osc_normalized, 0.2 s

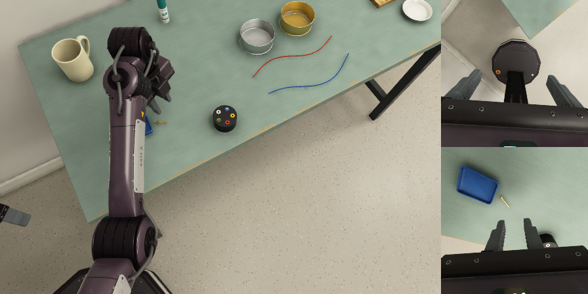R 653 -107 93, 0 -12 -99, 95 -31 4, 30. L 305 42 254, 0 0 -100, 0 -100 0, 110. Camera 306 -361 808, 36 11 -93, 28 -96 0

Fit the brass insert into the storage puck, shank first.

[-0.048, 0.071, -0.050, -0.036, 0.023, 0.368, 0.45, 0.000, 0.000, 0.000, 0.000, 0.000, 0.000, -1.00]
